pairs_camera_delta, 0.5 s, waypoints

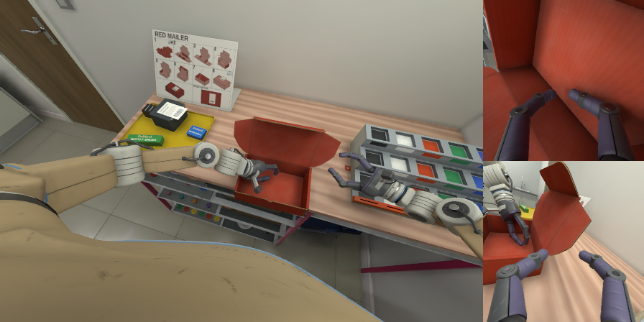R 322 9 611, -72 -49 49, 64 -75 18, 49, tips 0 -33 146, 0 33 147. L 112 57 709, 65 23 73, -70 54 46, 19, tips 0 16 144, 0 -19 146. Base. Head 17 57. Camera 1532, 0 -54 -84

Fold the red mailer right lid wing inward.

R: position x=-34 y=+6 z=+22 rotation rx=-10.1 ry=-7.5 rz=+7.4 thumb thumb_x=+0 thumb_y=+0 thumb_z=+0 index index_x=+0 index_y=+0 index_z=-1 | L: position x=-4 y=+10 z=+13 rotation rx=-0.3 ry=-0.7 rz=+0.5 grip=+41 thumb thumb_x=+0 thumb_y=+41 thumb_z=+5 index index_x=+0 index_y=+1 index_z=+0 | base forward=+0 left=+0 turn_left=-0.1
